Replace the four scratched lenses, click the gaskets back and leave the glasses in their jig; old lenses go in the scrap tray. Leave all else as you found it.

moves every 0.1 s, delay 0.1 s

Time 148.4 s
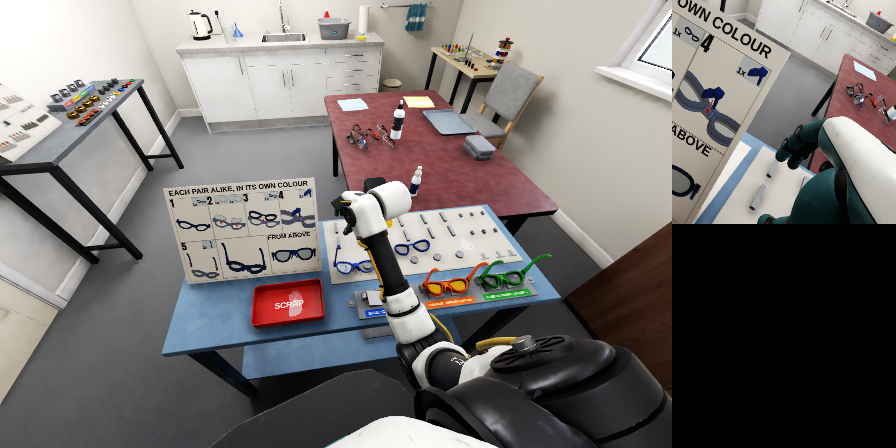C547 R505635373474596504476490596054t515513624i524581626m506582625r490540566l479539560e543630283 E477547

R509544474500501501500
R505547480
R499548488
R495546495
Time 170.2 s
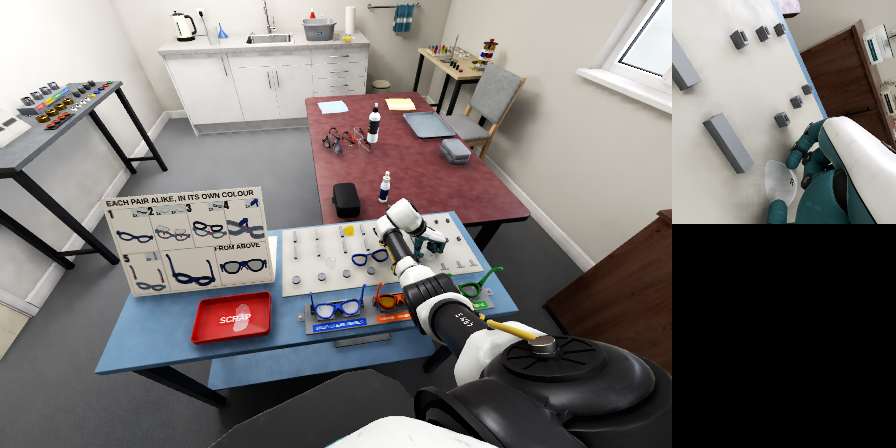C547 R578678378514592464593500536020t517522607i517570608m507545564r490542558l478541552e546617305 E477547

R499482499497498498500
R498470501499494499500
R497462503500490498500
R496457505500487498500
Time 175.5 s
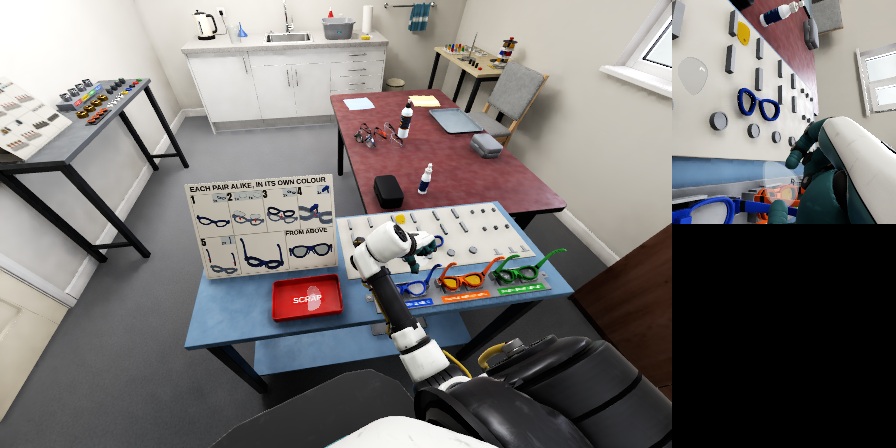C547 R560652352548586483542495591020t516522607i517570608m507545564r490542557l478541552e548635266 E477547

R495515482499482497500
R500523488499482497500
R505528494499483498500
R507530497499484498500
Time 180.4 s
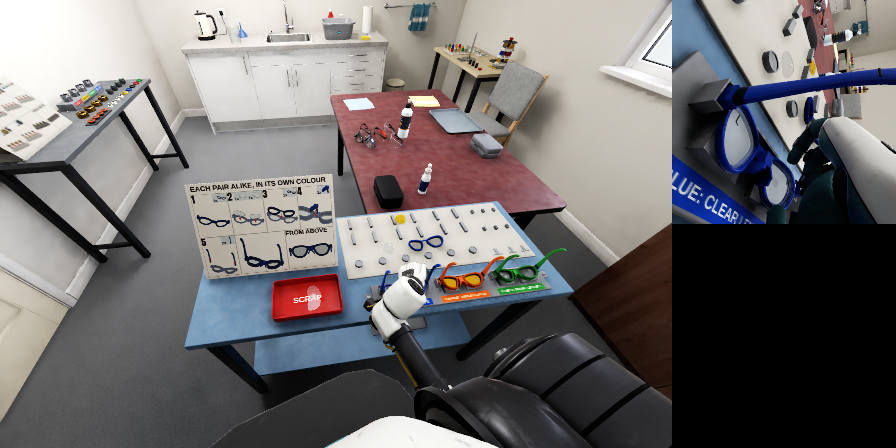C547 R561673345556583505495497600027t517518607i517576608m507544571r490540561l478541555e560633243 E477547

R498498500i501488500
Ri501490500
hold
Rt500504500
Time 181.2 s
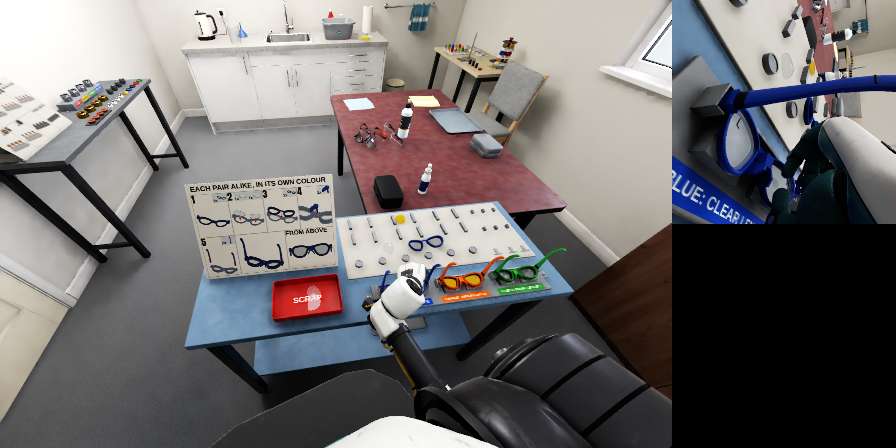C547 R560673345556583505496497600004t517533607i518559608m507544574r490540566l479539560e559634243 E477547

Rt500504499i500497499m500500498r500500498l500500498
Rt500500499i500500499m500500501r500499500l499500500
Rt500503499i500498499m500500499r500500499l500500499
Rt500501501i500503501m500500501r500500501l500500501
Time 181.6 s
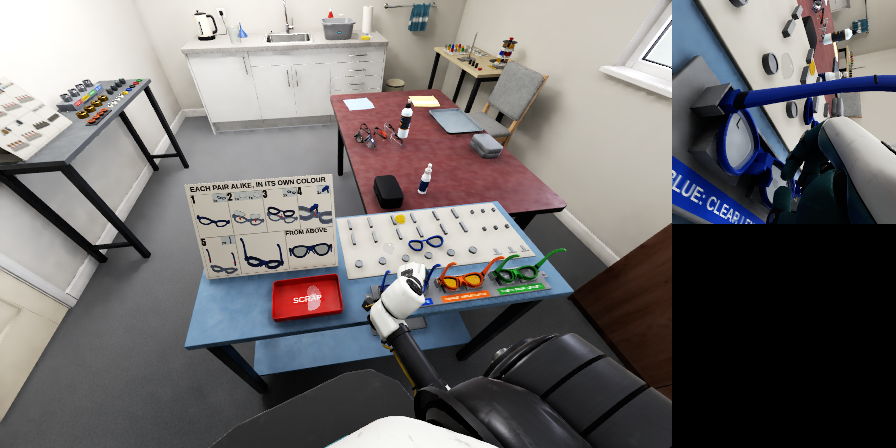C547 R560673345556583505496497600001t517534606i519556607m506544573r490540565l479539558e559634243 E477547

hold
Rm500500501
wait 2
R499500500
R499502500
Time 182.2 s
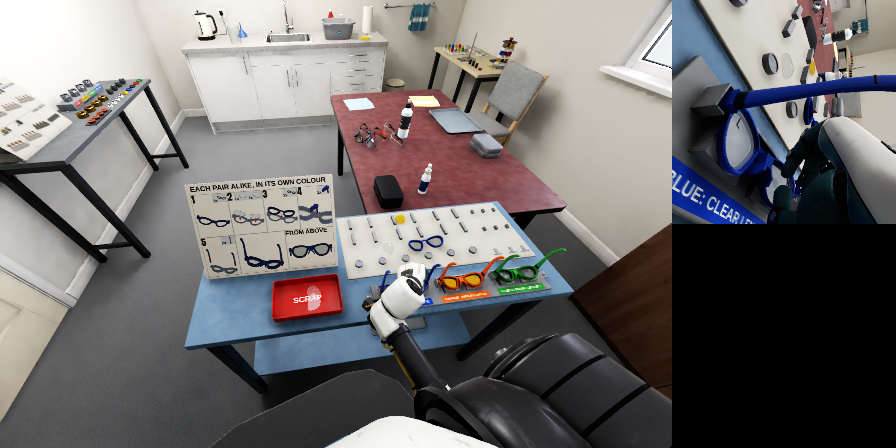C547 R560673345556583505496497600001t517535606i519559608m506544574r490540566l478539559e559634243 E477547

R500504500
R500504500
R500504500
R501506500i499500501
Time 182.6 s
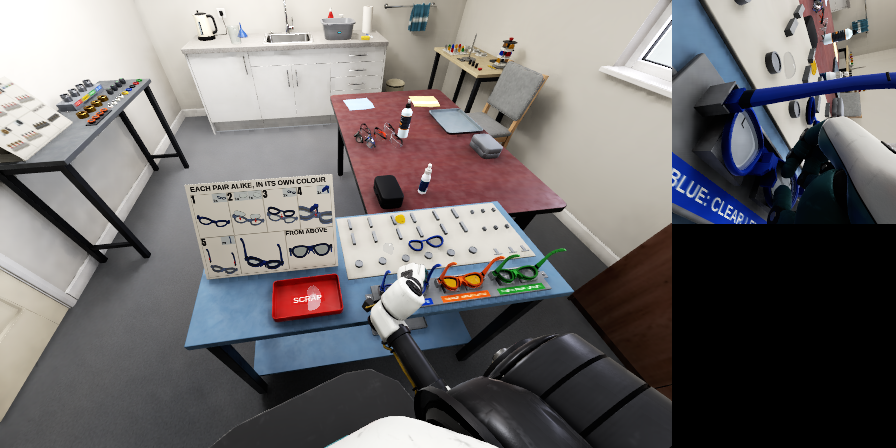C547 R561674345556583505496496600001t517535606i519559607m506544574r490540566l478539559e560634243 E477547

R501506500
hold
Rt501500501
hold
Ri499501502
R499499500500500500500t501500502
Ri499501503
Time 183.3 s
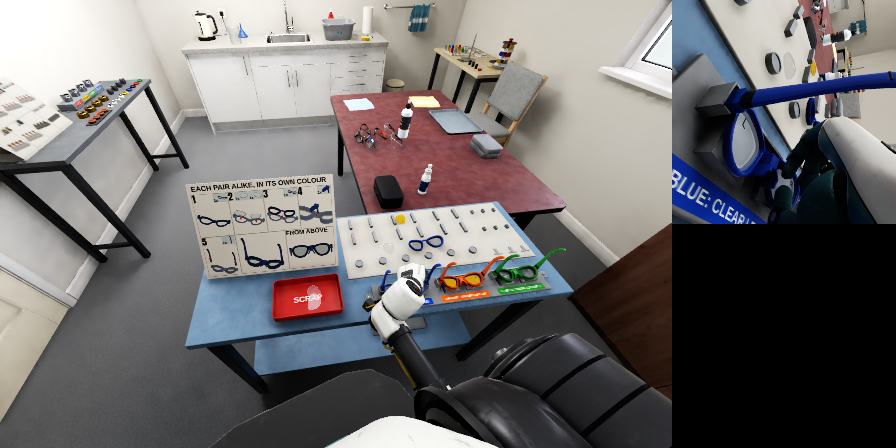C547 R561674346556583506496496600001t517535606i518558607m506544574r490540566l478539559e560634244 E477547

hold
Ri499502502
Ri499502501
hold
R500498499499500499500t501497501i499504501
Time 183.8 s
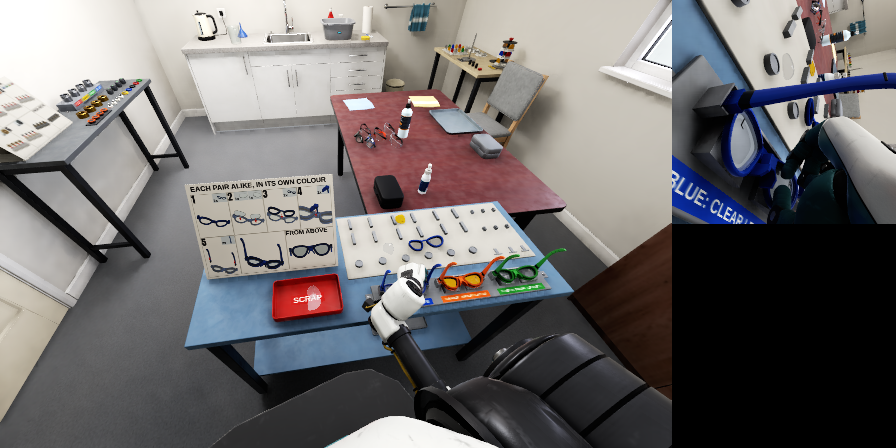C547 R561674345556583506495495600000t517536607i518558608m506544574r490540566l478539559e560634243 E477547

R499490499498500499500t501497500
R497482499t500496500i499504500
R494478499t499499499i500500499
R494481499
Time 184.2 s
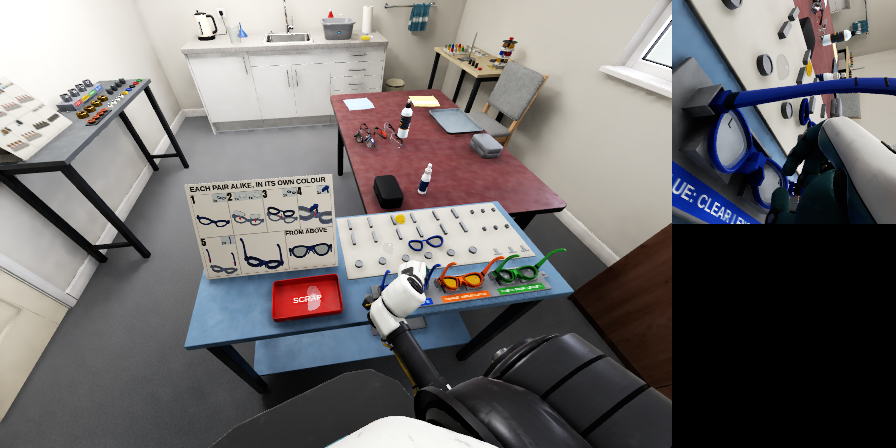C547 R560671345556582505495497600005t518533607i518562609m506544574r490540566l478539559e559634243 E477547

R496489499i500498499
R498495500t500501500
hold
hold
hold
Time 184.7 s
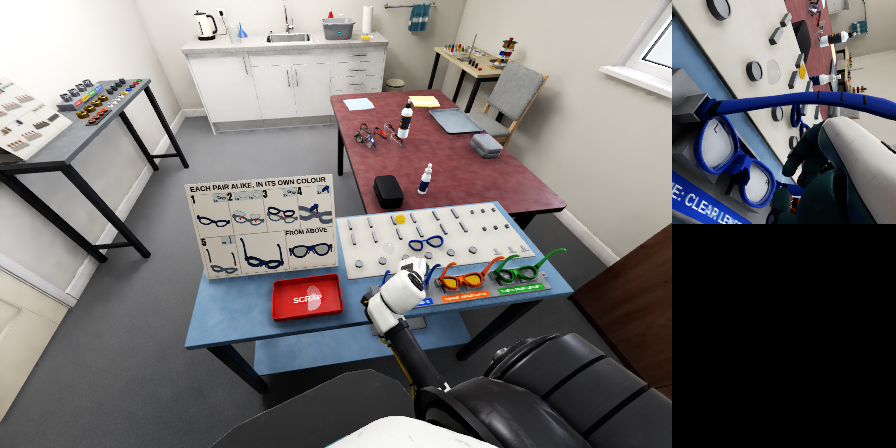C547 R559666344556582505495497600004t518533607i518561608m506544574r490540566l478539559e558634243 E477547

Rt500498503i500503504m500500503
Rt500488512i498514514m499500516
Rt499471517i502531517m498518538
Rt501464514i502537511m499550546
Rt498469505i506528502m499560532
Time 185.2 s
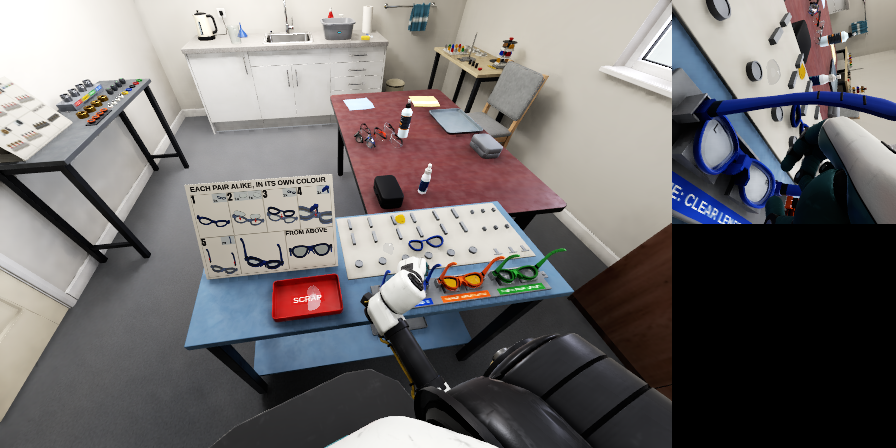C547 R559666344556582505495497600025t517521619i517577623m505545593r490540566l478539559e558634243 E477547

Rt498481499i505512499m502541512
Ri504504499m502520501
hold
Rt500504501i501497501m500497500
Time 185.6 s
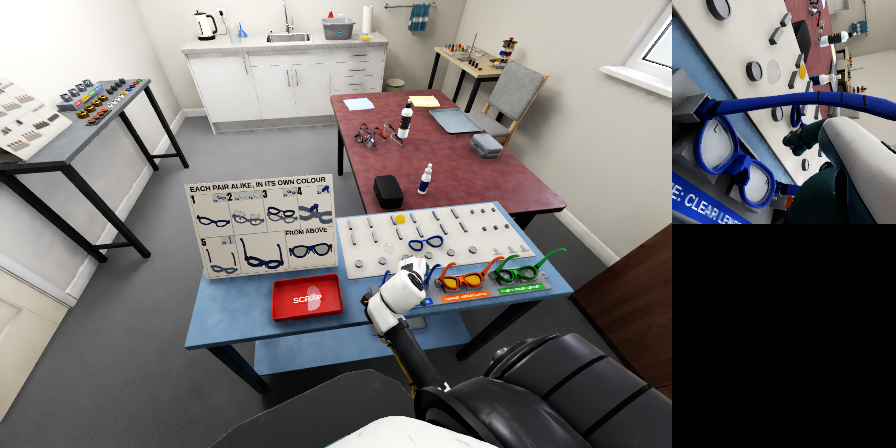C547 R559666344556582505495497600096t515489623i523604625m506602626r490540566l478539559e558634243 E477547

R498496500500500501500t500514501i500489501m500489499
R497493500500500502500t500515501i500489501
R497492503500500503500t499512500i500490500m500489500
R497492506500500504500t499510499i500490499m500488500
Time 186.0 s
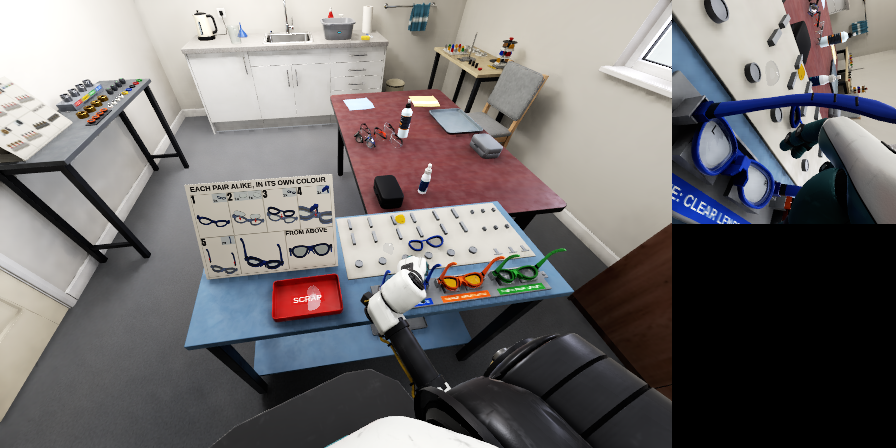C547 R559665344555583505495497600080t516500625i524595626m506595625r490540566l478539559e559634243 E477547

R497494510500500505500t500513500i500490500m500488500
R497495513500500506500t500513500i500489500m500488500
R497495517500500508500t500512500i500488500m500488500
R497494520501500509500t500509500i500488500m500488500
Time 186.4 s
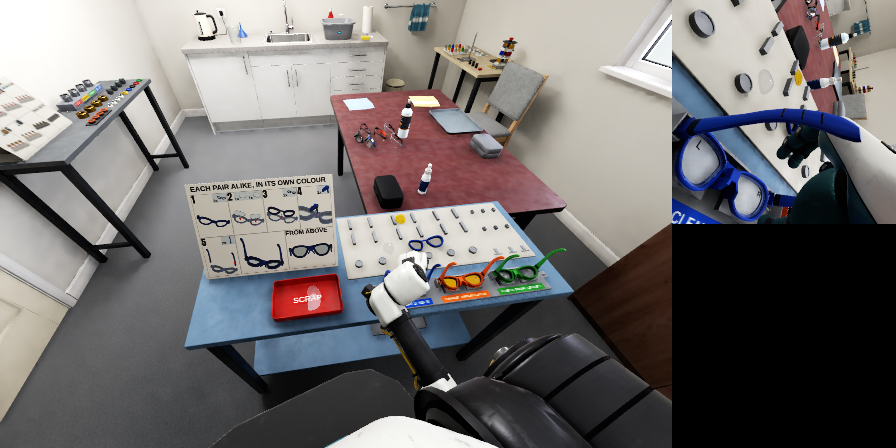C547 R558663348550587505496497600053t515515624i524583626m506581625r490540566l478539559e561634247 E477547

R498495521501499510500t500509500i500488500m500488500
R499496522501499510500t500509500i500488500m500490500
R501498522500500510500t500503500i500494500m500495500
R503500523500500510500t500503500i500496500m500497500
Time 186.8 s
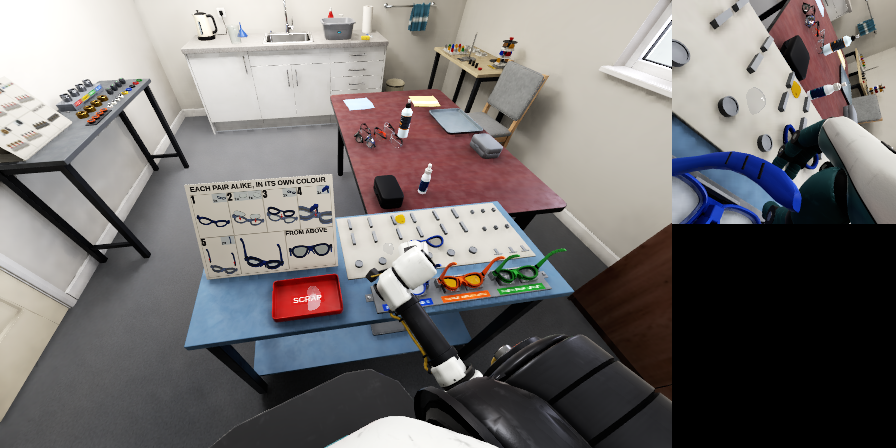C547 R557662356538592506495495600026t515526624i524568626m506566625r490540566l478539559e568632255 E477547

R506502522501499510500i500498499
R508503522501499511500t501508498i499495499m500496499r500500499l501500499
R508503522501500511500t500502500i500498500m500499500r500500501l501500500
R508503522501500510500i500501500
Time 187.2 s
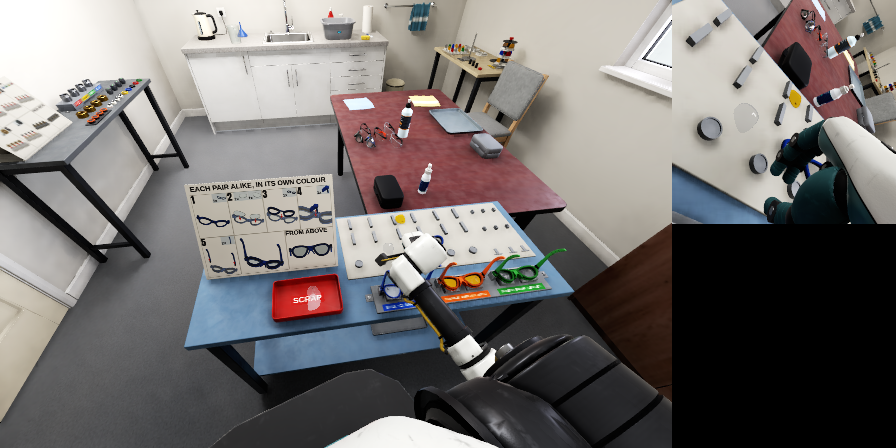C547 R559663365524597506495495600018t515530624i523562625m506563625r490540566l478539559e577627263 E477547

R509504521501499510500r500500501l500500501
R509504521501499510500m500501500
R509504522501500511500
R509504522501500511500
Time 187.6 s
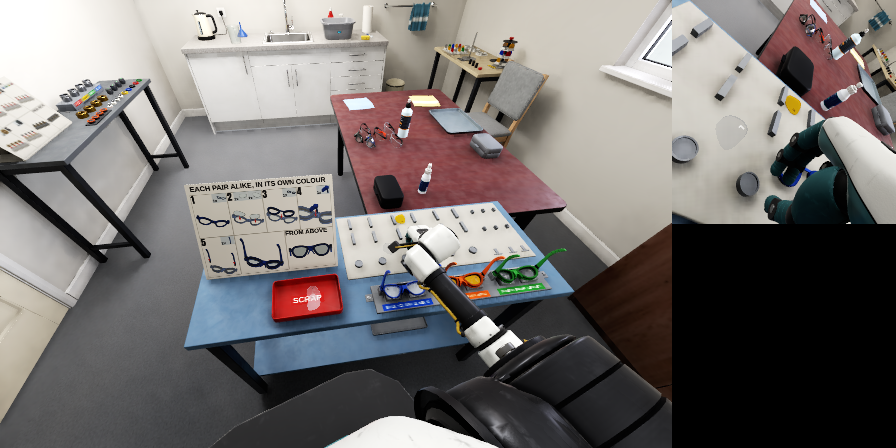C547 R562666374510599507496493600018t515530624i523563625m506563625r490540567l479539560e583622270 E477547

R509504522501500510500
R509504522501499510500
R509503520501500510500
R509502519501500509500
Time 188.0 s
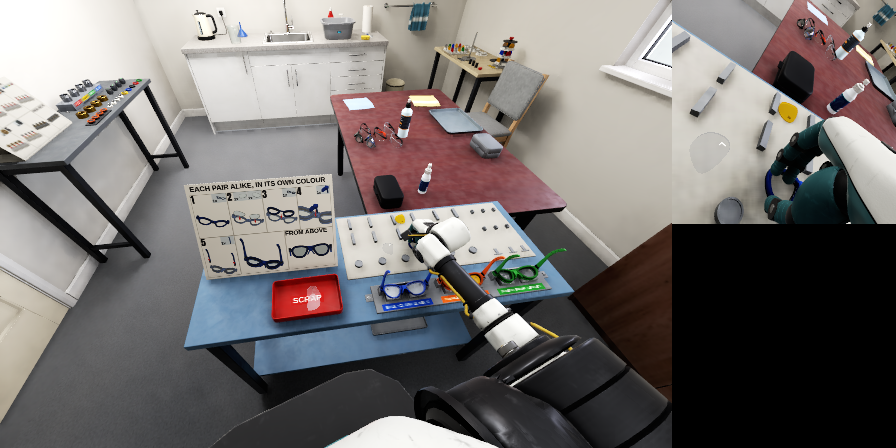C547 R565668383495600508496492600018t515530624i523563625m506563625r490540567l479539560e585618276 E477547

R507502516501500508500
R505502513500500506500
R504501510500500504500
R502500507501500503500
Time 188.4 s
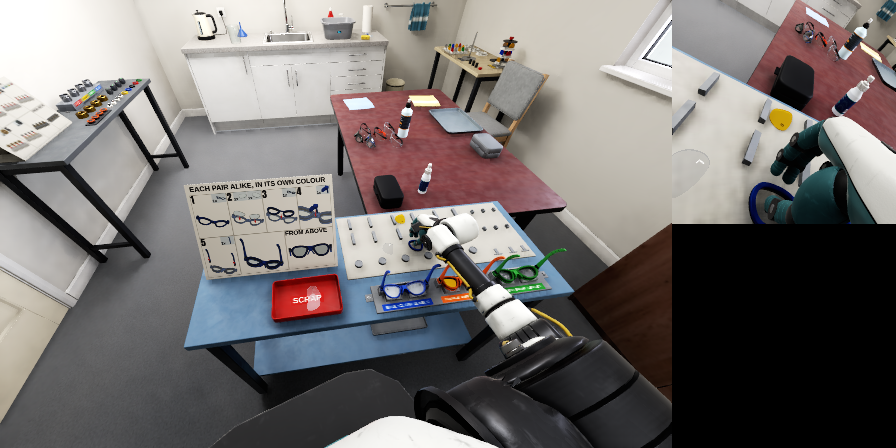C547 R568670390483598508497491600018t515530624i523563625m506563625r490540567l479539560e585616282 E477547

R501500503501500502500
hold
hold
R499498499
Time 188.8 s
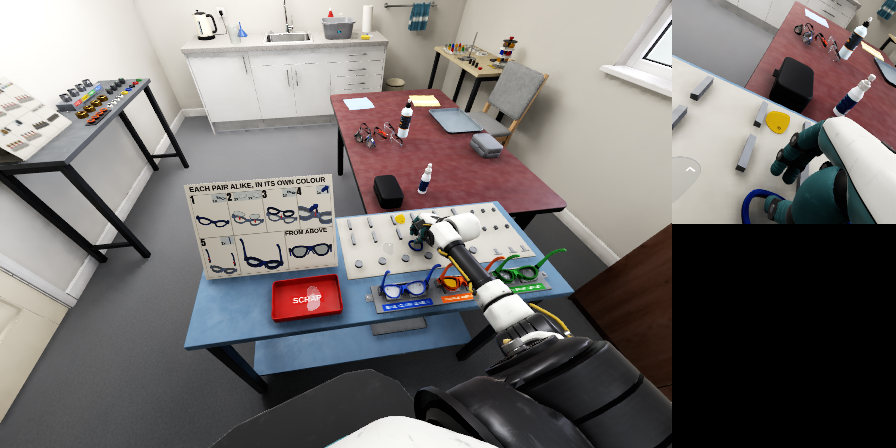C547 R568670392480598509498491600018t515530624i523563625m506563625r490540567l479539560e585616283 E477547

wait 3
R499499498
hold
R499498498
hold
hold
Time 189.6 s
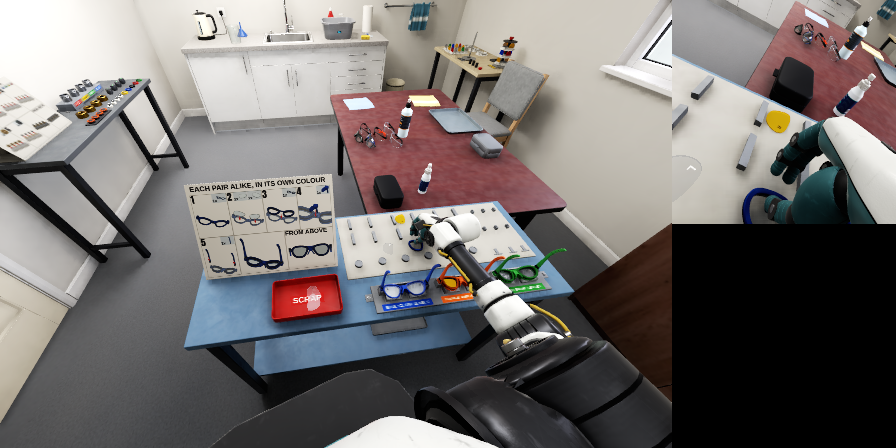C547 R568670392480598509498491600018t515530624i523563625m506563625r490540567l479539560e585616283 E477547

hold
R499500499500496500500
R499501499501493500500
R500503499501491499500
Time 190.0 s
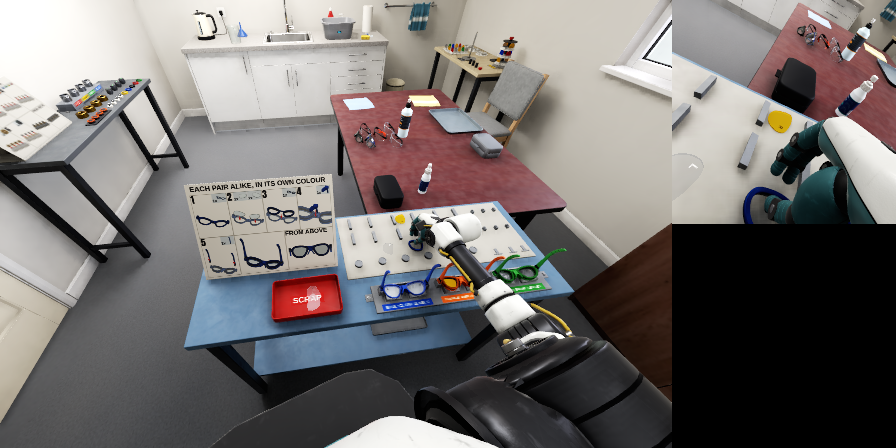C547 R568671392480598508494491599018t515530624i523563625m506563625r490540567l479539560e585615283 E477547

R500504499501491499500
R499505499500494500500
R499506499500497500500
R499505499
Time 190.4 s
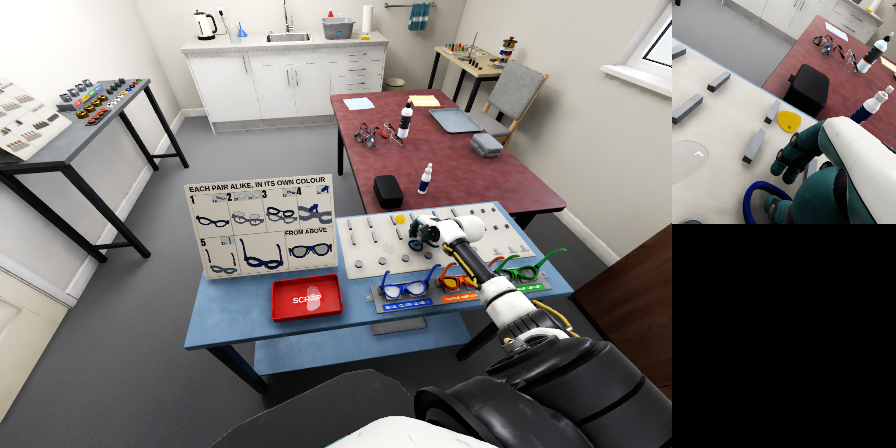C547 R568673391480598507484490598018t515530624i523563625m506563625r490540567l479539560e585614285 E477547

hold
hold
Rt500506500i500496500m500495500
hold
Ri500496500m500495500
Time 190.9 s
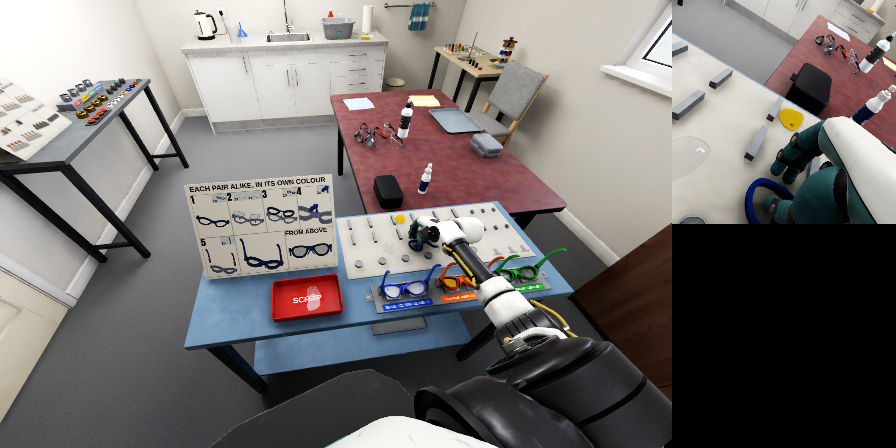C547 R569674392480598507484490598016t515531625i523563625m506562625r490540567l479539560e584615285 E477547

Rt500505500i500496500m500495500
Rt500505500i500496500m500495500
Rt500505500i500496500m500495500
Rt500500499i500496501m500500499
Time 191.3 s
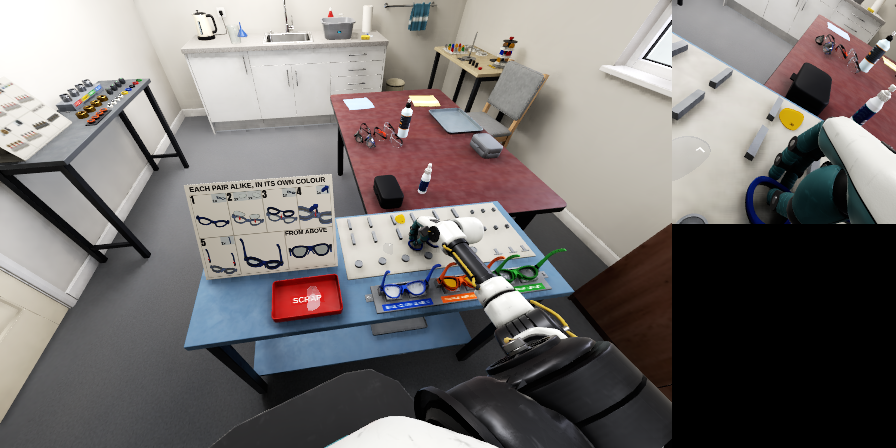C547 R569674391480598507484490598004t515538625i524557625m506556626r490540567l479539560e584615285 E477547

Rt500506498i500499499m500498498r500500499
Rt501515495i499495498m500494497r500500497l500500498
R499498499t502523492i498492496m499490496
Rt503523491i498490496m499488495r500500497l501500497
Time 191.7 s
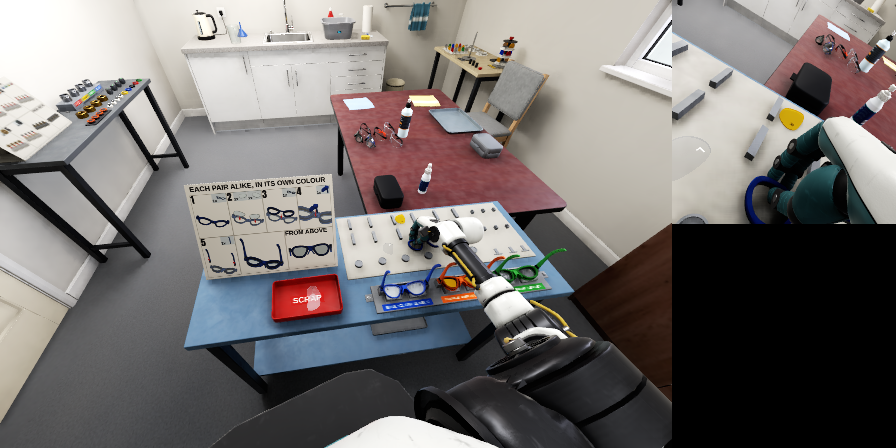C547 R569674391480598507484490598001t515539624i524556625m506555625r490540565l479539559e584615285 E477547

Ri498489495m499488494r500500497
Rr500500497l501501497
Rr500500497
Rr500500497l500500498
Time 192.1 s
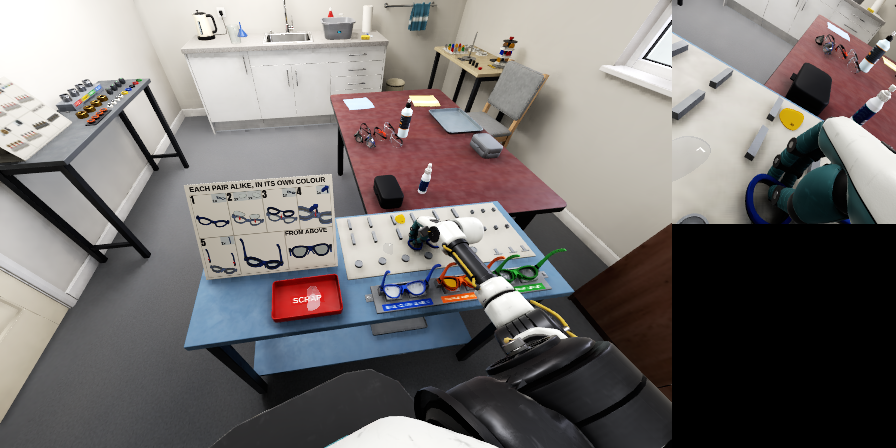C547 R569674391480598507484490598000t516541624i524556625m507555625r490540562l479540556e584615285 E477547

Rr500501497l500500498
R499494499
R499486499r500501498l500501498
R500478500
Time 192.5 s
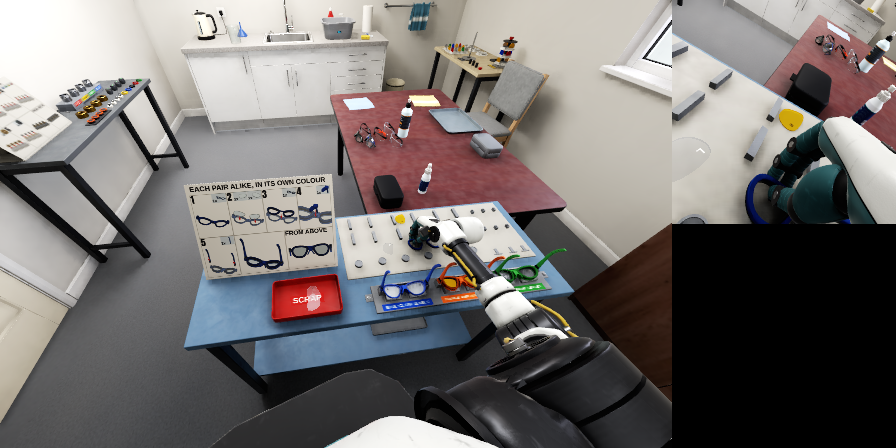C547 R569673391480598507484490598000t516541624i524556625m507555625r490541558l479540553e585615285 E477547

R500473501
R500475508r499501499l500501499
R498482518
R496488531
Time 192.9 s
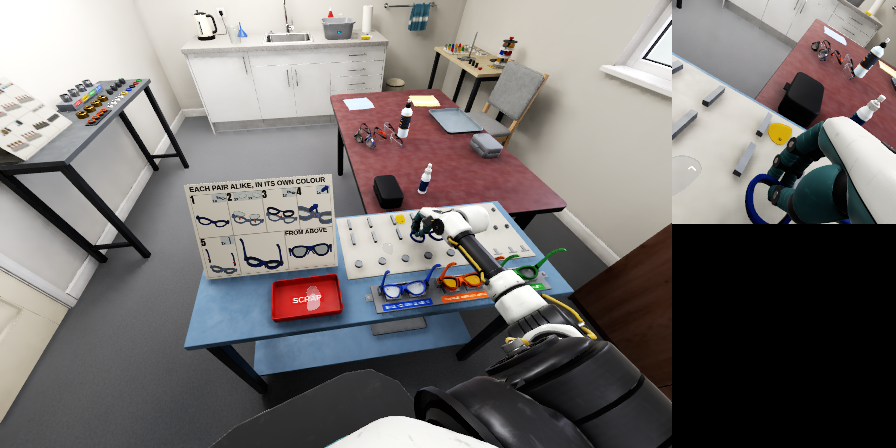C547 R569664394480598507484490598000t516541624i524556625m507555625r490541557l478541552e588611286 E477547

R493490542r500502499
R493490547
R493490546
R494491538
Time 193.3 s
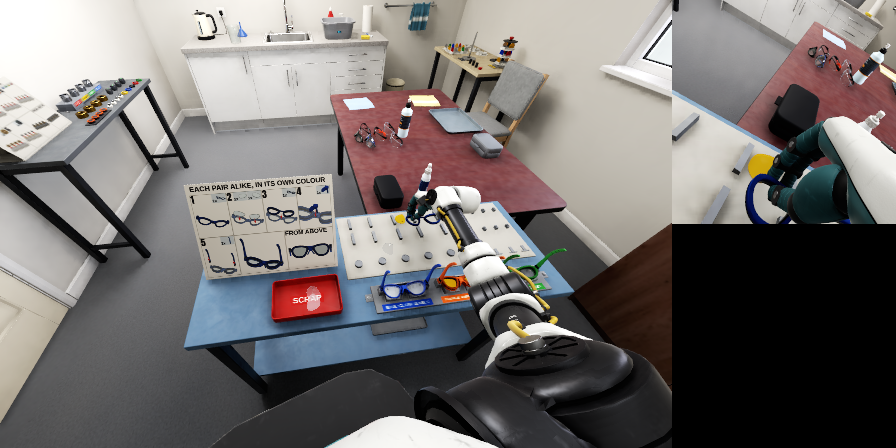C547 R567661410479598506484490598000t516541624i524556625m507555625r490543556l478542551e575610301 E477547

R495492527
R497494515
hold
hold
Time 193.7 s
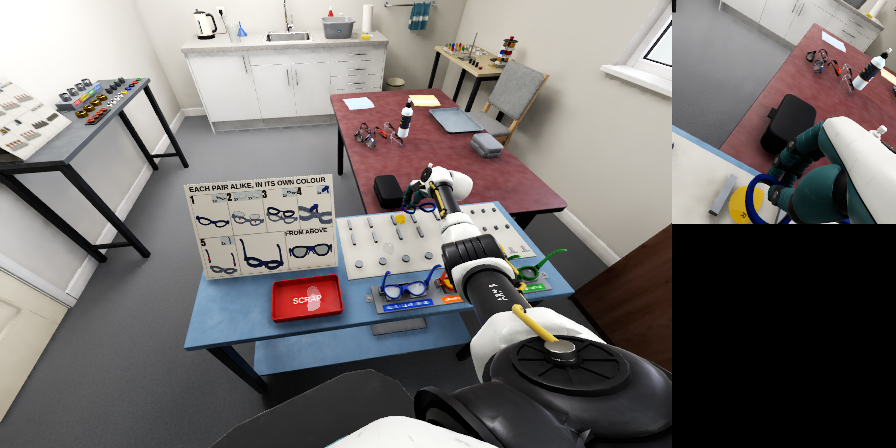C547 R565659420479598506484490598000t516541624i524556625m507555625r490543556l478542551e563600316 E477547

hold
R499498498
hold
hold
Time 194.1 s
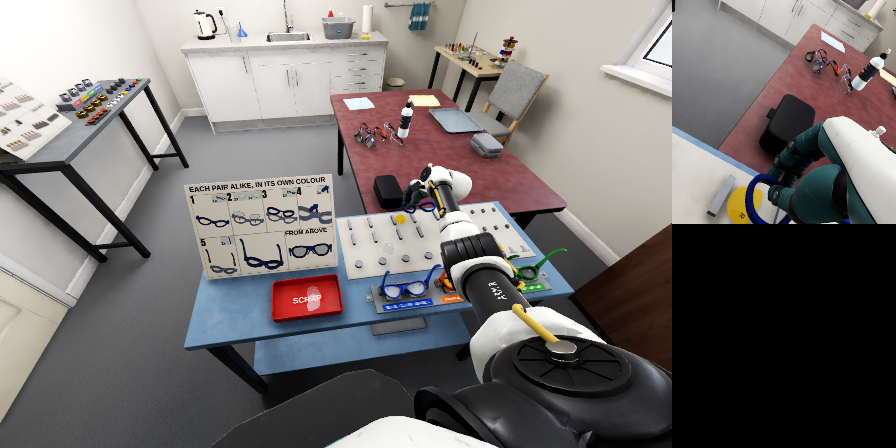C547 R565659421480598507484490598000t516541624i524555625m507555625r490543556l478542551e562599317 E477547

hold
hold
R499497497
R500496496
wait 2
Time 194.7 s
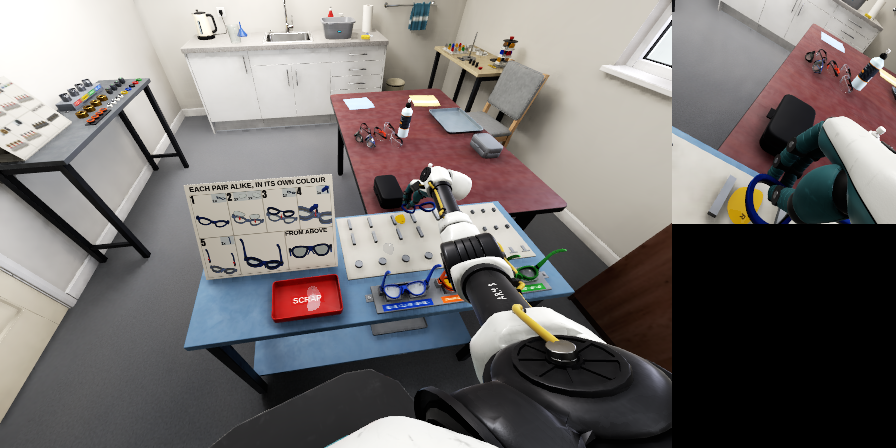C547 R565659421480598507484490598000t516541624i524555625m507555625r490543556l478542551e562600316 E477547

hold
B499500499
B494501490
B485501473
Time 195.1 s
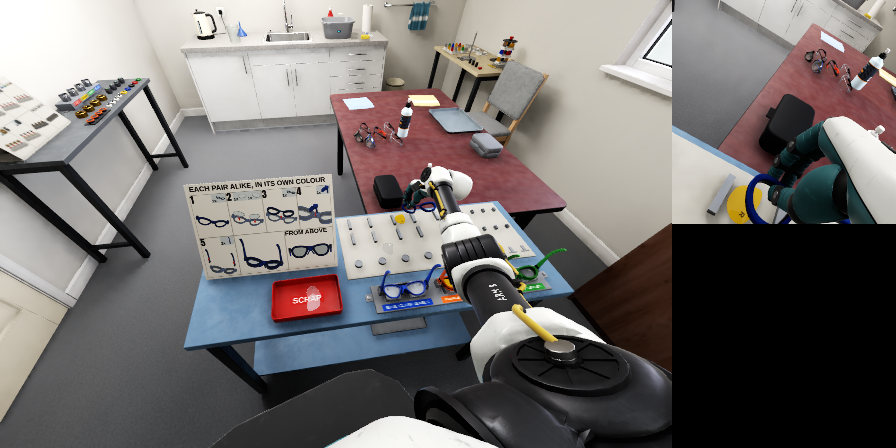C547 R566659420480598507484490598000t516541624i524556625m507555625r490543556l478542551e563600316 E477547

B475502455
B468504444
B466504440
B468504443
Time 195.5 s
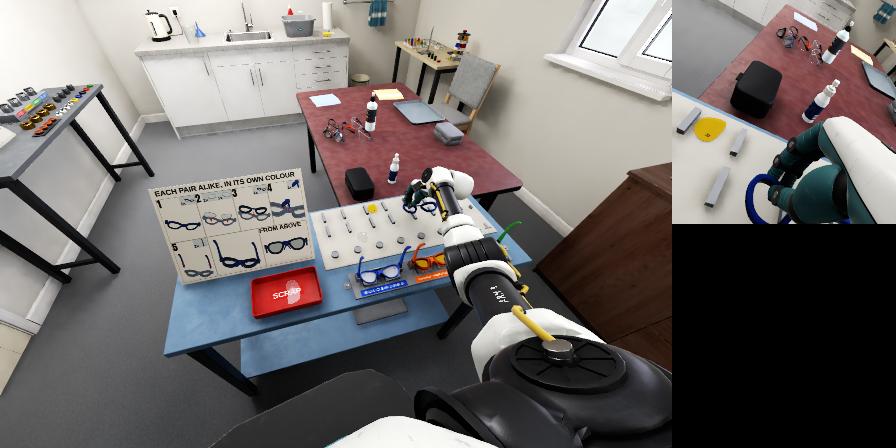C547 R566659419480598507484490598000t516541624i524556625m507555625r490543556l478542551e561601317 E477547

B474503454
B484502471
R495500503
hold
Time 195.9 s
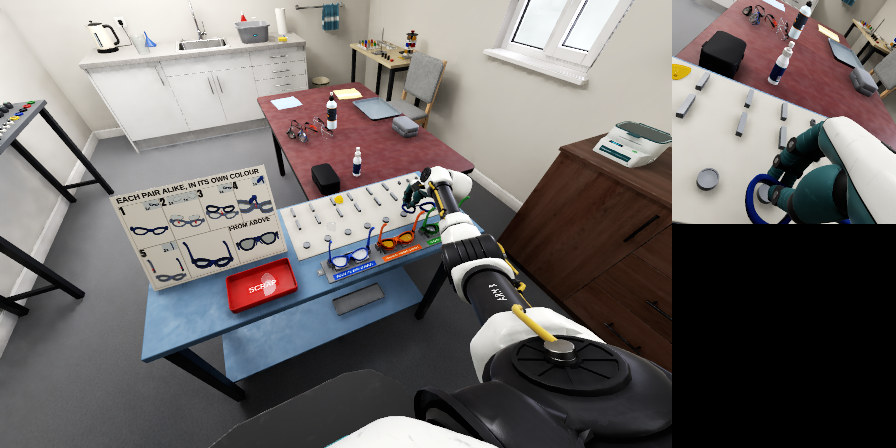C547 R565658421479598507484489598000t516541624i524555625m507555625r490543556l478542551e561600319 E477547

hold
hold
hold
hold
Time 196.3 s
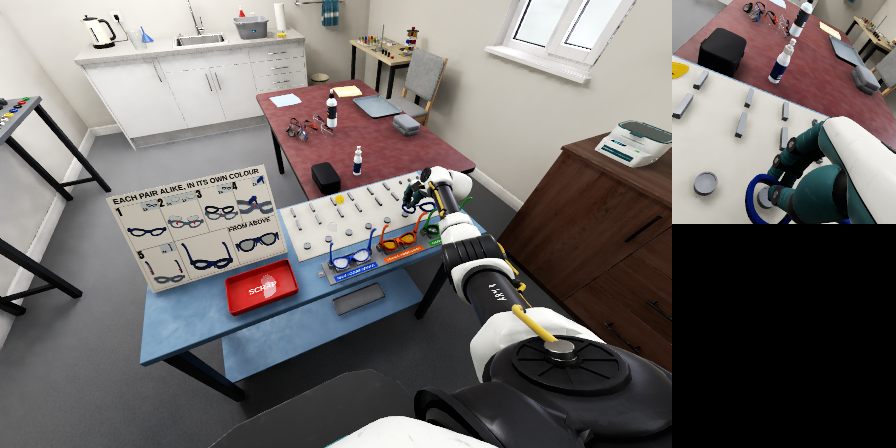C547 R565659420480598506484490598000t516541624i524555625m507555625r490543556l478542551e563600315 E477547

hold
hold
hold
hold
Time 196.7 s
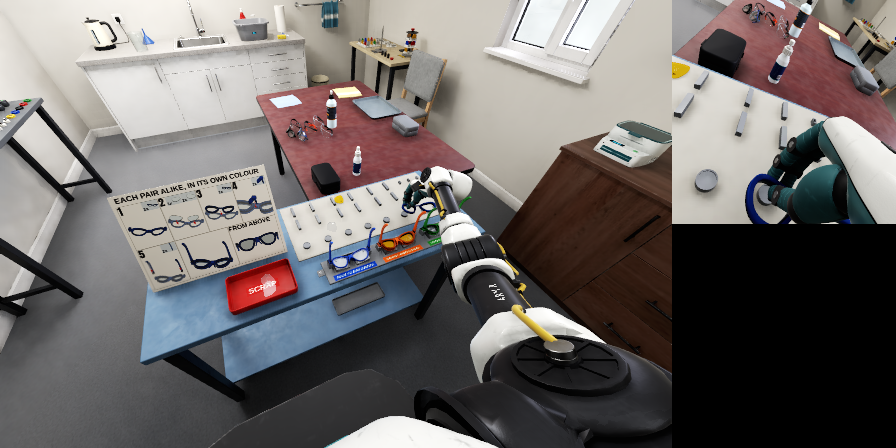C547 R565659420480598507484490598000t516541624i524555625m507555625r490543556l478542551e563600316 E477547

hold
R490495493
R479493487500499500500
R466492480499498500500
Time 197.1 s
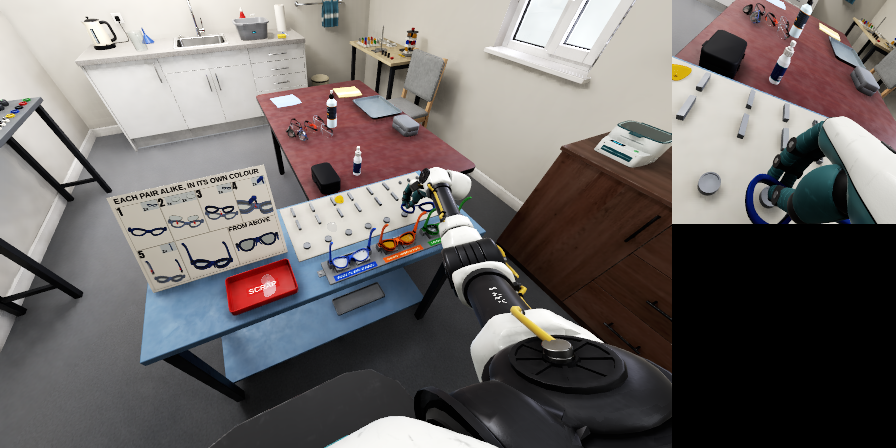C547 R564658420480598507484490598000t516541624i524555625m507555625r490543556l478542551e563602315 E477547

R458491477499497500500
R452490475499497500500
R451490475499497500500
R451490475
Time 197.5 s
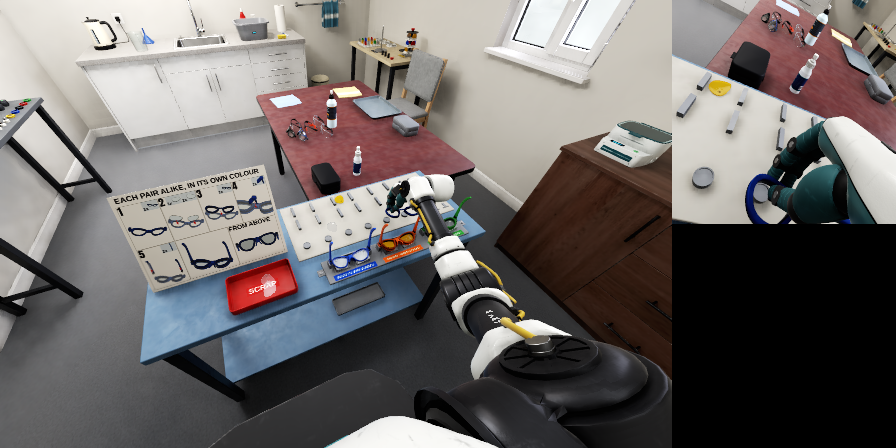C547 R546655411480598505480491598000t516541624i524555625m507555625r490543556l478542551e563612305 E477547

R451490475499497500500
R452490474499497500500
R452490474499497500500
R452490475499497500500
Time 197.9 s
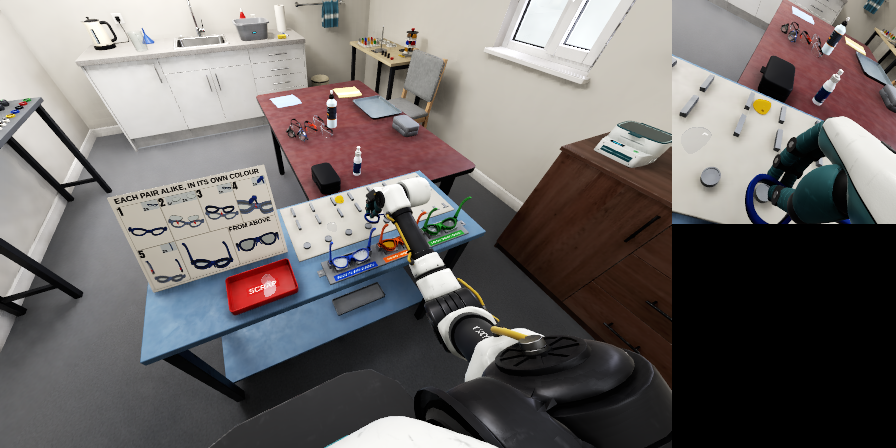C547 R527652400480598503477492597000t516541624i524555625m507555625r490543556l478542551e557620298 E477547

R451490476499497500500
R452491475499497500500
R454493476499497500500t503522491i497489496m498487493
R461502480499497500500
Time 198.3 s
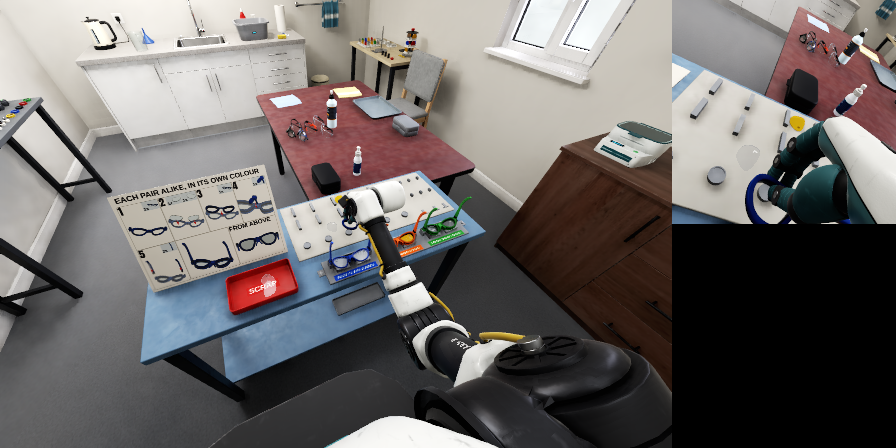C547 R509649391480598501473493596000t516541624i524555625m507555625r490543556l478542551e544626293 E477547

R470513486499498500500
R482528491498498500500
R489536496499498500500
R495534498499498500500t503522490m501489494
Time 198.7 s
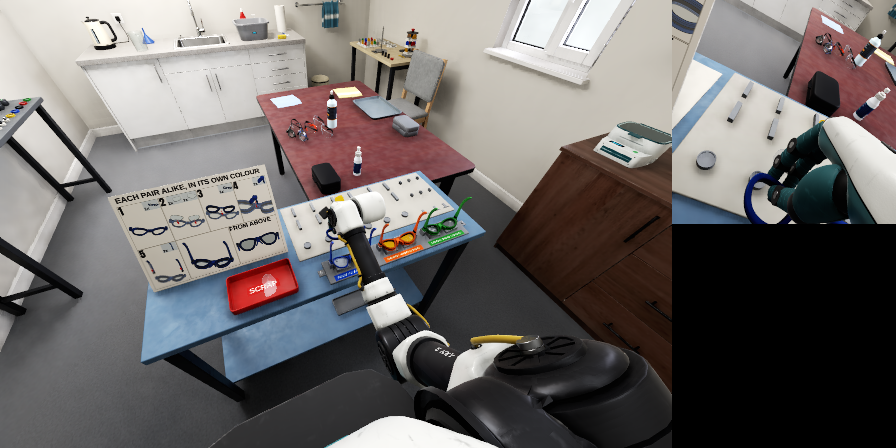C547 R498656386480598499470495595000t516540625i524556625m504553625r490543556l478542551e533628288 E477547

R496524498500498500500
R498512498
hold
hold
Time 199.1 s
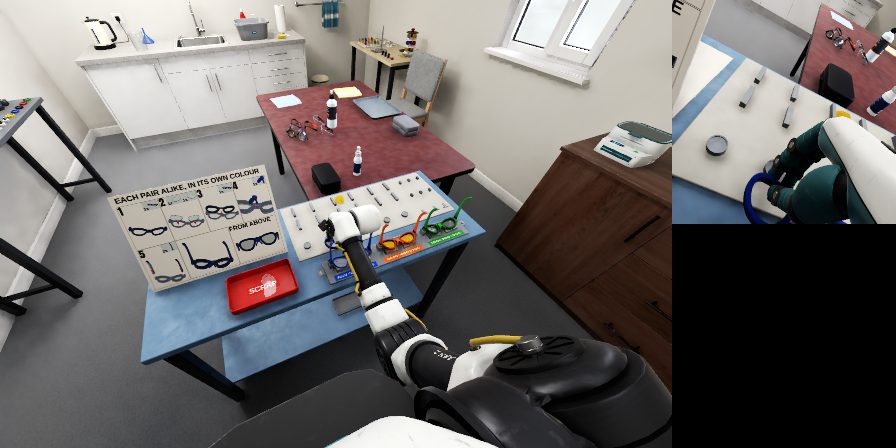C547 R497665386480598498468496595000t516540624i524556625m506553625r490543556l478542551e532629287 E477547

hold
hold
R500498500
R500499501
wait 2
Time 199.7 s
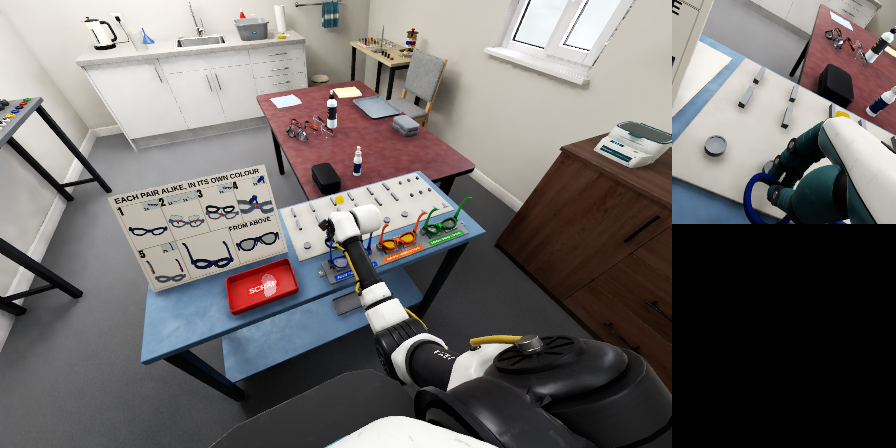C547 R497666386480598498468496595000t516540624i524556625m506553625r490543556l478542551e532628287 E477547

Rt501522491i497488495m499490495
hold
R500498497
R503498490500497500500
R506499483501494500500
R509499476501492501500
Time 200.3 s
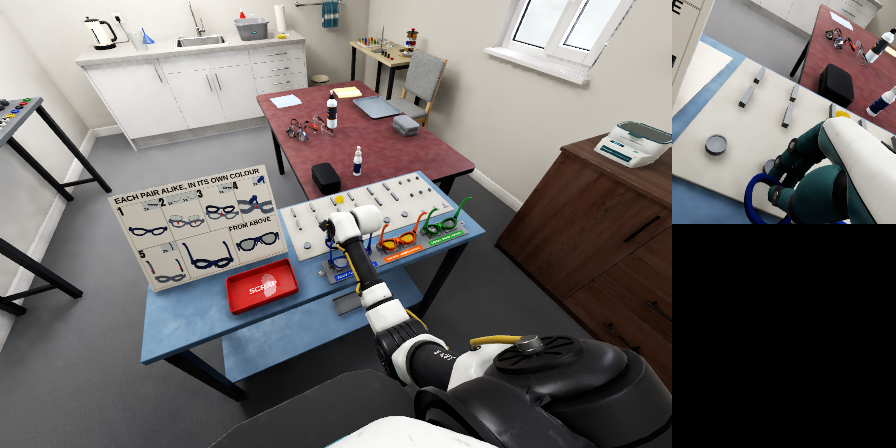C547 R498666385480598498467496594000t515540624i523556625m505554625r490543556l478542551e533629286 E477547

R510500473501491501500
R511501474500491501500
R509502477500492500500
R506504484500495500500
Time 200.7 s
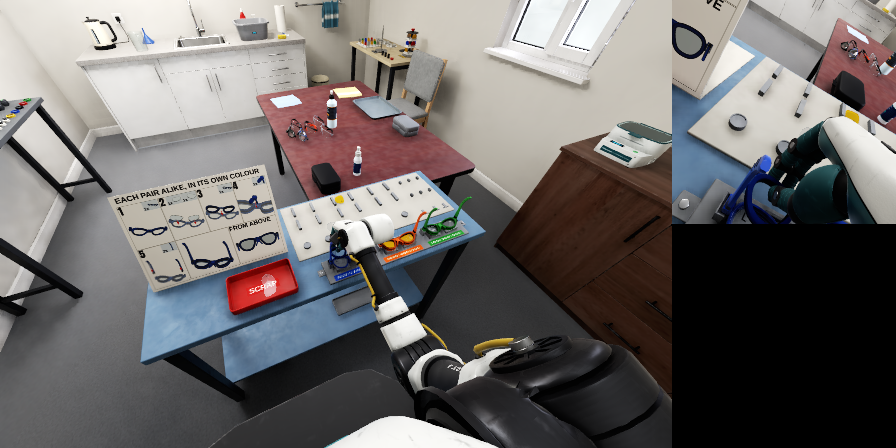C547 R501666376480598497456494590000t515540624i523556625m505554625r490543556l478542551e541632279 E477547

R502506492
R500504497
hold
hold
